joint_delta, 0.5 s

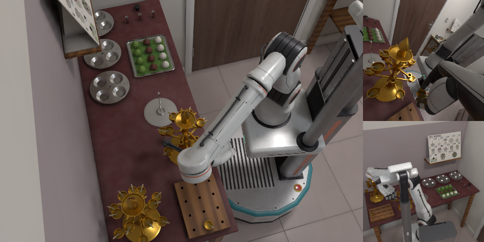R joints -45 16 94 -57 137 128, 376 250 211, 5 -6 -100, -68 -73 1, 14, tips 22 41 176, 22 90 178, 10 64 89, -14 61 79, -31 59 72. Torso joints 453. Base. Camera 497 717 1358, -3 -47 -88, -100 7 0

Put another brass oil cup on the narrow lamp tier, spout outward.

R581458501393598387486t501510498i501491498m500500500r500500500l501499500
